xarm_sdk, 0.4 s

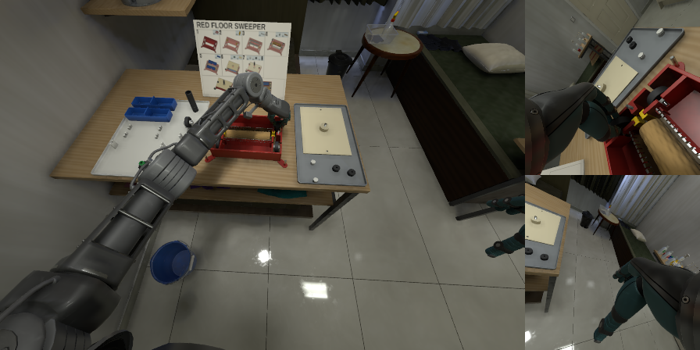R 450 -409 1077, -1 0 -100, 96 -29 -1, 96, tips 15 -12 123, 21 106 124, 4 106 125, -13 107 122. L 752 130 910, 29 6 -95, -23 97 0, 10, tips 14 -33 124, 24 -58 125, 6 -58 126, -10 -43 56. Base. Head 19 61. Camera 222 21 1444, 45 15 -88, 32 -95 0
right.set_servo_cartesian([449.8, -409.5, 1076.9, -179.6, 0.3, 72.9])
right.set_gripper_position(850)
right.move_thumb(14.9, -12.0, 123.1)
right.move_index(21.1, 105.6, 124.2)
right.move_middle(3.9, 106.3, 125.3)
right.move_ring(-12.5, 106.7, 121.6)
left.set_servo_cartesian([752.1, 130.4, 910.3, -179.7, 17.3, -166.9])
left.set_gripper_position(87)
left.move_thumb(13.9, -33.5, 124.4)
left.move_index(23.8, -58.2, 125.4)
left.move_middle(6.1, -58.4, 125.9)
left.move_ring(-9.8, -42.9, 55.8)
base.move(0.0, 0.0, 0.0)
head.move(18.5, 61.4)

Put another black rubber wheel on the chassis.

right.set_servo_cartesian([449.8, -409.5, 1077.3, -179.6, 0.3, 72.9])
left.set_servo_cartesian([751.9, 130.1, 909.9, -179.8, 17.3, -166.9])
left.set_gripper_position(49)
left.move_thumb(14.1, -34.8, 124.2)
left.move_index(23.7, -58.1, 125.4)
left.move_middle(6.1, -57.8, 125.4)
left.move_ring(-9.8, -42.6, 56.2)
base.move(0.0, -0.1, 0.0)
